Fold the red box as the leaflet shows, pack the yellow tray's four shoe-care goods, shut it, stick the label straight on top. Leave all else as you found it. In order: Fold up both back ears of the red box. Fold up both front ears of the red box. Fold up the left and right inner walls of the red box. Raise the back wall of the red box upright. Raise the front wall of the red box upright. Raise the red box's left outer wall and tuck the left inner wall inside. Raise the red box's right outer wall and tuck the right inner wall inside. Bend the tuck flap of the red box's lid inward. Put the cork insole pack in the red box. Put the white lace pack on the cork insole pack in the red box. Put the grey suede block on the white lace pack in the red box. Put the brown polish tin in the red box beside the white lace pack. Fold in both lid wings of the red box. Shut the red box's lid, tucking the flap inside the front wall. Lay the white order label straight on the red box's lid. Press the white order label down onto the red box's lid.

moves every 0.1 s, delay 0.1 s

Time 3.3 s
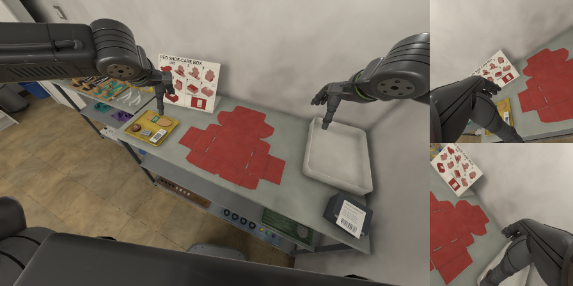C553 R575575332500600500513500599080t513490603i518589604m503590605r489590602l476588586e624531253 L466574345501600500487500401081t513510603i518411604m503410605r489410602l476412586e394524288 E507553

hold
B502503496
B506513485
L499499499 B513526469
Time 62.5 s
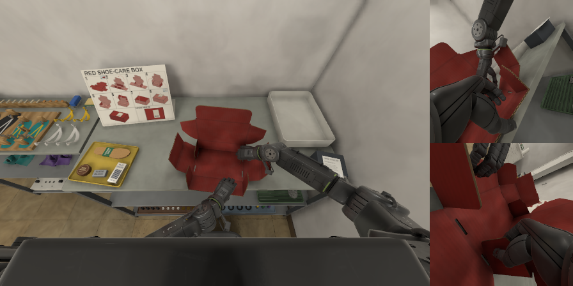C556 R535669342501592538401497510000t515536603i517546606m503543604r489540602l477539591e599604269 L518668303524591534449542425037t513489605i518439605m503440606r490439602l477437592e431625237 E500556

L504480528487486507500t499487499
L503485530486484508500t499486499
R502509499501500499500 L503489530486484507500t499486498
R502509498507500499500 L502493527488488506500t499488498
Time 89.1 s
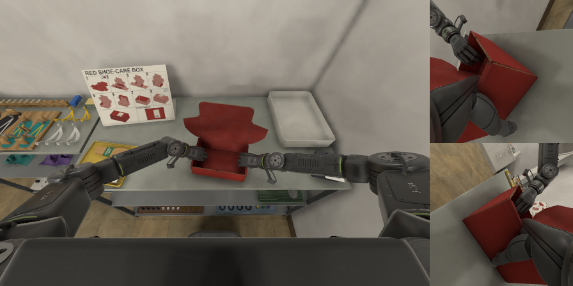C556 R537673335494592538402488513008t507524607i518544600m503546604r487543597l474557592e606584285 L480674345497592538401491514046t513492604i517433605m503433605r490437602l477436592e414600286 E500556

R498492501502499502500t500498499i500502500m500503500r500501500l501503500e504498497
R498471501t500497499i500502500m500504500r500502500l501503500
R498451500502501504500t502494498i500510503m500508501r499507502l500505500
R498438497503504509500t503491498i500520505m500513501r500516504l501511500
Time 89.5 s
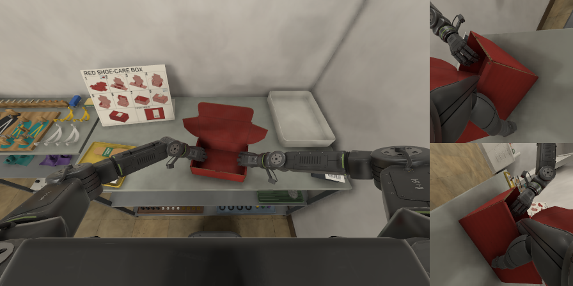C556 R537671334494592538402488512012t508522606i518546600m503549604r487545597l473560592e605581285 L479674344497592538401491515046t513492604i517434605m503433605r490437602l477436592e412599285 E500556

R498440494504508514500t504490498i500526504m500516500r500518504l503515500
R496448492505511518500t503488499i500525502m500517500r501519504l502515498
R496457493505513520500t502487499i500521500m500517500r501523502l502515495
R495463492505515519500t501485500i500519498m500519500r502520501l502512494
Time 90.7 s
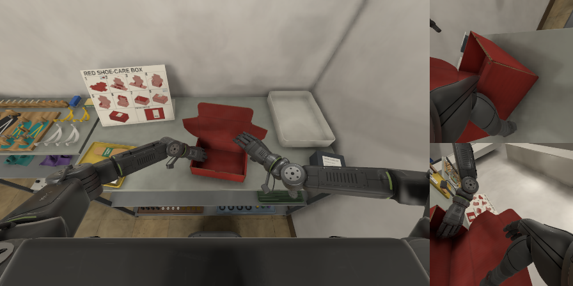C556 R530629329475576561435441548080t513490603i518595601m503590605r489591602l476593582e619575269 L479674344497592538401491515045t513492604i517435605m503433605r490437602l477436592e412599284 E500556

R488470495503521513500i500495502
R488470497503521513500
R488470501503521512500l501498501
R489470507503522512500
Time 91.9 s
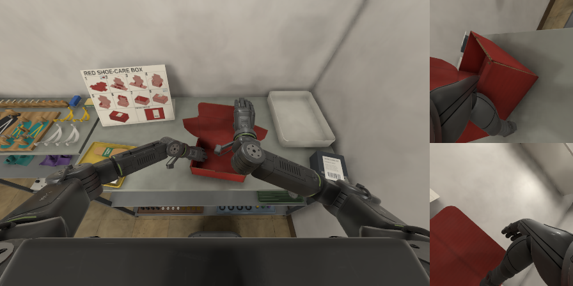C556 R522602347503567574503426567080t513490603i518589604m503590605r489590602l477586586e590607274 L479674344498592538401491515046t513492604i517434605m503433605r490437602l477436592e413599284 E500556

R503529532e478519484
R503530532e483512492
R502526527503499499500
R501518516510499499500
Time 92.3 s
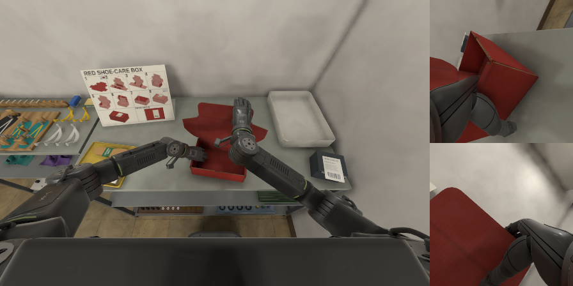C556 R523610358505568574506426567080t513490603i518589604m503590605r489590602l477586586e581615269 L479674344498592538401491515046t513492604i517434605m503433605r490437602l477436592e412599284 E500556

R499509502516500499500
R498507491519500498500l499501500
R496509486518499498500
R496515482513499499500i500497501
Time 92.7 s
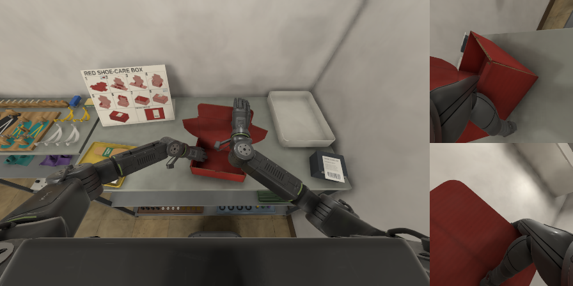C556 R523613361507555584504416554080t513490603i518591603m503590605r489590602l477590584e580616267 L479674344497592538401491515046t513492604i517434605m503433605r490437602l477436592e413600285 E500556

R495521480t500502501i500498501m500499500r500497500l500498501
R496527481t500507502i500496502m500498500r500495500
R496532484t500507502l500495503
R497530487t500498499i500497501m500501500r500503500l500496503
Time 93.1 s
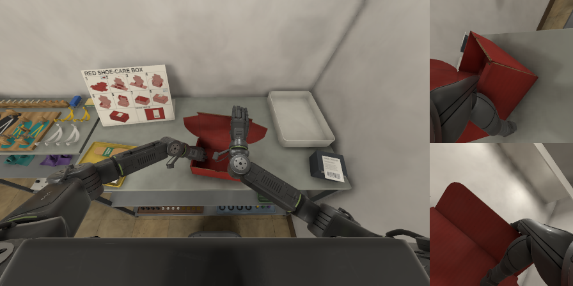C556 R521617354507548588503412548080t513493604i518591604m503588605r489586602l477590584e580619262 L479674345497592538401491515046t513492604i517434605m503433605r490437602l477436592e413600285 E500556

R498529488
R498530490
R499531494
R499531498t500499500
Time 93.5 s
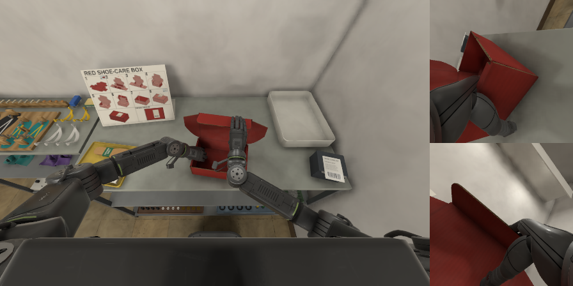C556 R521626350507547588504412547080t513490603i518586605m503590605r489590602l477588586e579620257 L479674344498592538401491515046t513492604i517434605m503433605r490437602l477436592e413599285 E500556

R500524499i500502499
R499509497
R499493496m500495501
R499481498i500496501m500493501r500496501e507497501
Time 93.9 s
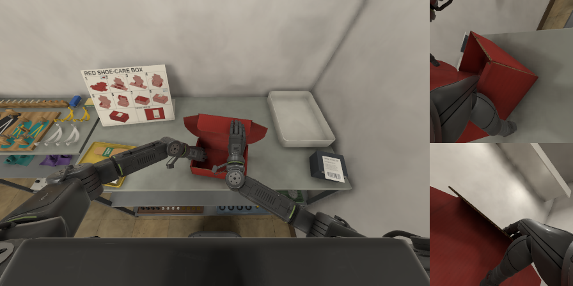C556 R520631349507546589504411546080t513489603i518592603m503595604r489593602l477587586e578621256 L479674344497592538401491515046t513492604i517434605m503433605r490437602l477436592e413600285 E500556

R500471497m500493501l500501500
R501460492497499499500i500498501r500499500
R503455480494499500500m500501500
R506458464491500500500i500503499
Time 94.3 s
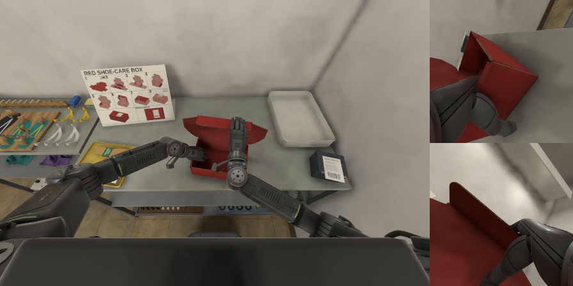C556 R520621347506548587504412548080t513489603i518586605m503587605r489589602l477587586e580620256 L479674344498592538401491515046t513492604i517434605m503433605r490437602l477436592e413599284 E500556

R507466451488500501500
R508474443486500501500e505505458
R507480447487500501500e496508452
R505488464491500500500e493507462
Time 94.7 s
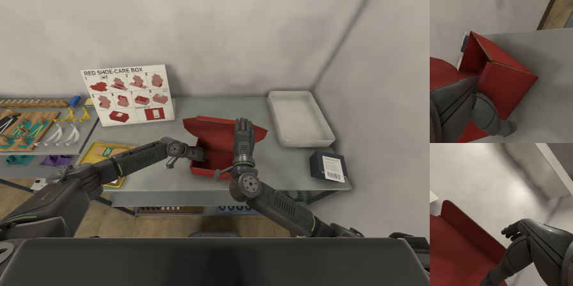C556 R522611331505560580504420560080t513489603i518588605m503589605r489590602l477587586e584620249 L479674344498592538401491515046t513492604i517434605m503433605r490437602l477436592e412600284 E500556

R503494482e495504479
hold
hold
hold
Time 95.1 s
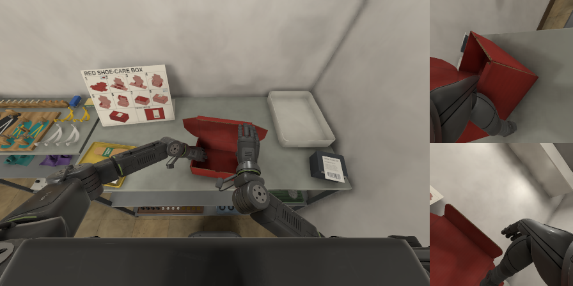C556 R523608325506564576504423564080t513489603i518588605m503589605r489590602l477587586e582622239 L479674344498592538401491515046t513492604i517434605m503433605r490437602l477436592e413600285 E500556

hold
hold
hold
R500501501
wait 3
R499500491t500502500i500498500m500498500r500499500l500498501 L499503500
R499501483500499502500t500507501i500493501m500493500r500493500l500494503e498501479 L499500500t500502500i501496500m500497500r500497500l500497500
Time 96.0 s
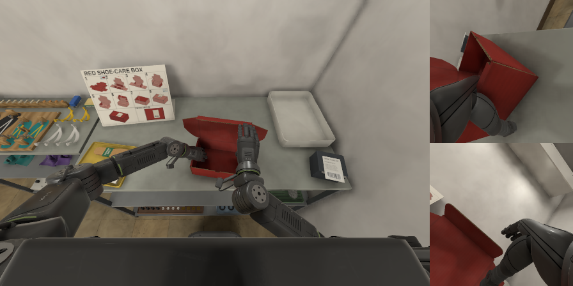C556 R523609325506564576504423564080t513489603i518588605m503589605r489590602l477587586e582622239 L479674344498592538401491515046t513492604i517434605m503433605r490437602l477436592e413600285 E500556

R507503482501498508500t500511501i500488500m500488500r500488500l500490505e507497468 L499497500t500506500i501491500m500492500r500490500l500490500
R518506488502496515500t500513501m500488500r500489500l500489504e521489468 L499491500t500509500i500487500m500489500r500485500l500485498
R527508494503495521500t500514500m500488500r500489500l500488502 L499472499500499500500t500508500i500488500m500490500r500485500l500489498
R531509497504494524500t500513500i500495499m500488500r500488500l500494501 L499453498500498499500t500506500i500494500
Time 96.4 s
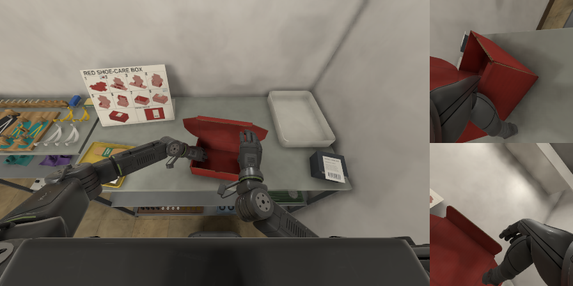C556 R525609320500564577508423564065t513500604i517575606m503579605r489579602l477577591e584621231 L479673344497592538402491515058t512497605i518426605m503426605r489429602l477426592e412599284 E500556

R532509499504495525500t500505500i500495500m500493500r500490500l499496500 L496446497498493495500t500502500l500497499
R531509499504495525500t500505500i500494500m500495500r500495500l499498500 L492450495495488491500
R531510499504495524500i500495500m500497500r500497500 L488462495493484487500
R530510499504494524500t500503500i500498500m500499500 L487472495493482485500
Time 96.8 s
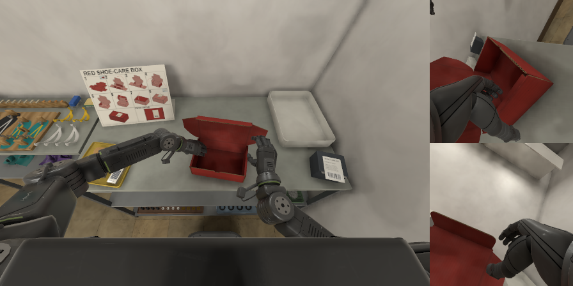C556 R534612320478557579525425561047t513510604i517570605m503568605r489568602l477569592e597613224 L478658343498593537401495509069t512502605i518420605m503420605r489419602l477420590e404594283 E500556

R530511499503494524500t501515498i500492500m500496499 L486480494493481485500
R530511499503494525500t500503500i500498500m500499500 L485485494493481485500
R531511499503495525500t501512498i500492499m500496499 L483487494494480486500
R531511499504495525500t499493501i500502500m500501501 L481489494494480487500
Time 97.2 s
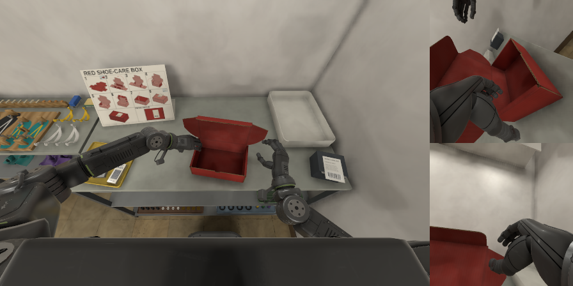C556 R543615320458545579541432561032t513520604i517564605m503565605r489566602l477567592e606605219 L474650341507595529401511488069t512501605i518420605m503420605r489419602l477419589e397591277 E500556

R531511500504495525500 L479490494495479489500
R530511500504494525500 L477490494495478490500
R530511500503494525500m500501500 L475491494495477491500
R530511500503494526500 L474492493496477492500
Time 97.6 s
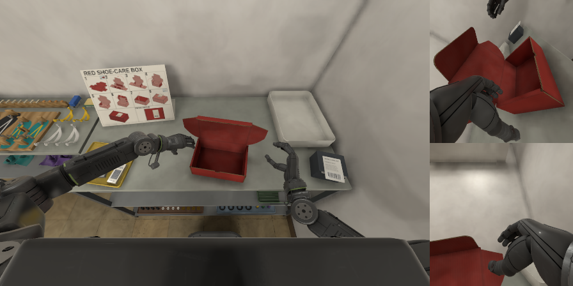C556 R552618320445530578553441561037t513515605i517565605m503565606r489566602l477567592e611599218 L468647340513596526408521467069t512501605i518420605m503420605r489419602l477419589e391590270 E500556

R530511500503494526500 L472494494496476494500
R529511500504495525500 L470495494496476495500
R529511499504495525500 L469495494496475496500
R529511499503495525500 L468495494497475497500
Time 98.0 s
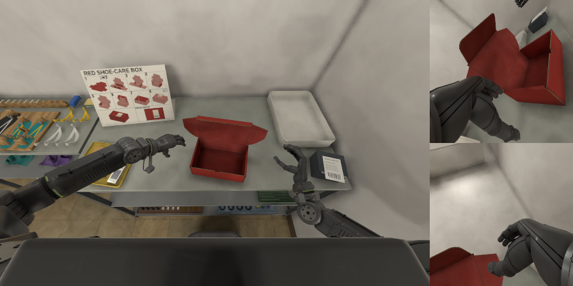C556 R562622320433507574564457563040t512513605i517566605m503566605r489566602l477567592e615595221 L458645338514596525424526440069t512501605i518420605m503420605r489419602l477419589e386589261 E500556

R528511500503494525500 L467496494497475497500
R526511500503494524500 L465497494497476497500
R519507500503496517500 L460498494496476497500
L455499493496476498500
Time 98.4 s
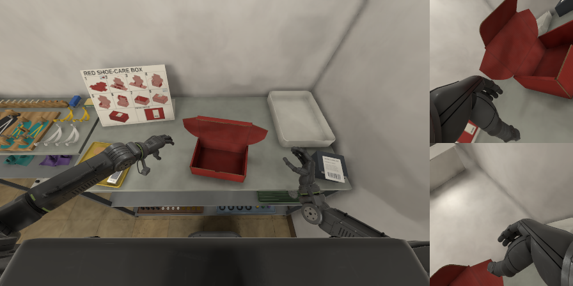C556 R572625320429485569570473566040t512513605i517566605m503566605r489566602l477567592e615595225 L447643336511596524445526421069t512501605i518420605m503420605r489419602l477419589e384590251 E500556

L446503493496477499500
R500500499500500501500 L439507492496480499500
L434511493496484500500
L432513493496487500500
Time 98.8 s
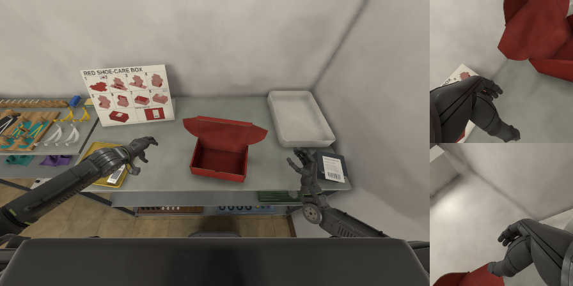C556 R574625320429478567571478567040t512513605i517566605m503566605r489566602l477567592e615596226 L431644334507597522468523408069t512501605i518420605m503420605r489419602l477419589e381587243 E500556

L431514493496489501500
L431514493496489501500
L431514493496490501500
L431514493496490501500
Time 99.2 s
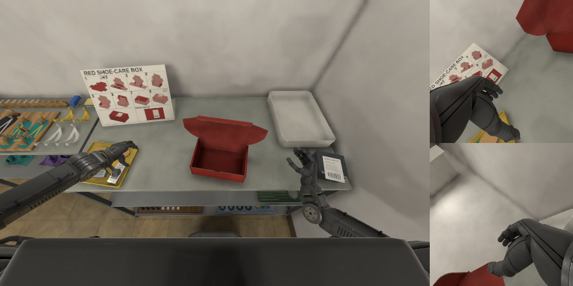C556 R574625320429478567571478567040t512513605i517566605m503566605r489566602l477567592e615596226 L409648332504598518481519404069t512501605i518420605m503420605r489419602l477419589e376577240 E500556

L431514493496490501500
L433513494496490501500
L439511495496491501500
L447510495497492501500
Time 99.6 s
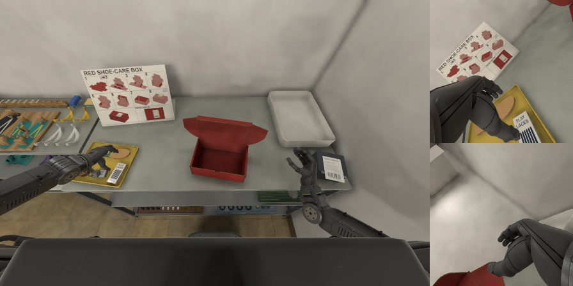C556 R574625320429478567571478567040t512513605i517566605m503566605r489566602l477567592e615596226 L389653331502599514490515402069t512501605i518420605m503420605r489419602l477419589e374570242 E500556

L453508496497493502500
L466505497498494501500
L480502498499497501500
hold
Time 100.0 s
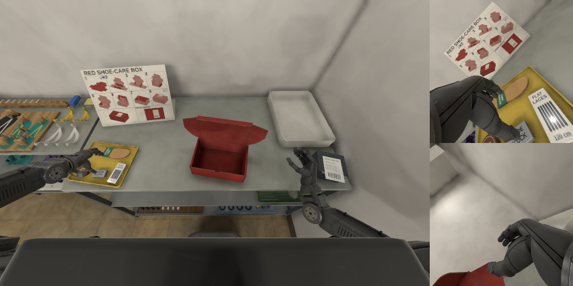C556 R574625320429478567571478567040t512513605i517566605m503566605r489566602l477567592e615596226 L370656329500599511500511401069t512501605i518420605m503420605r489419602l477419589e374567246 E500556

hold
L500500499
hold
hold
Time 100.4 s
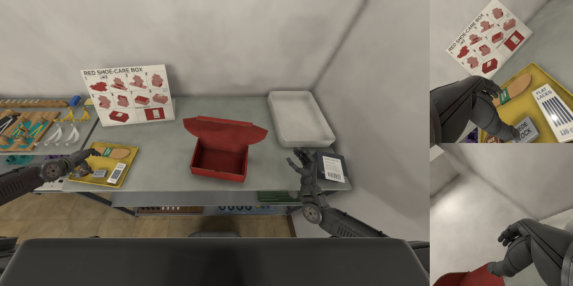C556 R574625320429478567571478567040t512513605i517566605m503566605r489566602l477567592e615596226 L368657329500599510500510401069t512501605i518420605m503420605r489419602l477419589e374567246 E500556

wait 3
R501499498 L501499498
hold
hold
L501499499
hold
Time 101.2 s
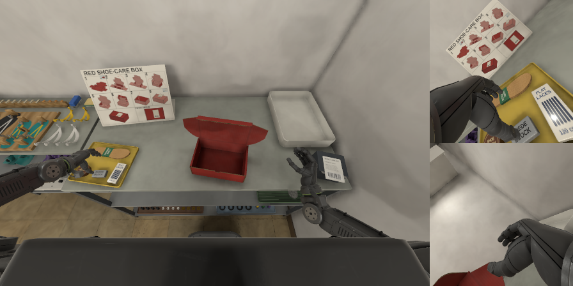C556 R574625320429478567571478567040t512513605i517566605m503566605r489566602l477567592e615596225 L368657329500599510500510401069t512501605i518420605m503420605r489419602l477419589e374567246 E500556

hold
L501499499
B500502497
B501512484
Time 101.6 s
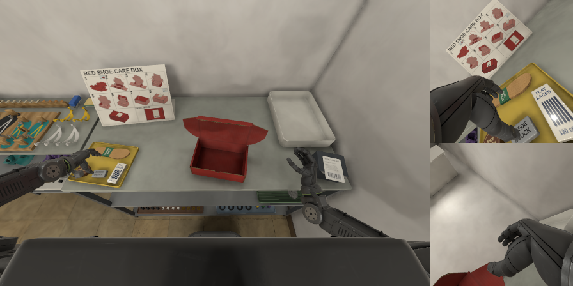C556 R574625320429478567571478567040t512513605i517566605m503566605r489566602l477567592e615596225 L369657329500599510500510401069t512501605i518420605m503420605r489419602l477419589e374567246 E500556

B502526466
R498499499 B504538451
B504542447
B504537454
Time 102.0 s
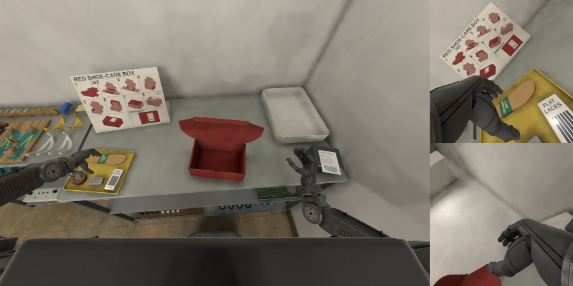C556 R573626320429478567571478567040t512513605i517566605m503566605r489566602l477567592e613596226 L368656329499599511500511401069t512501605i518420605m503420605r489419602l477419589e372567246 E500556

B502523471
hold
hold
hold
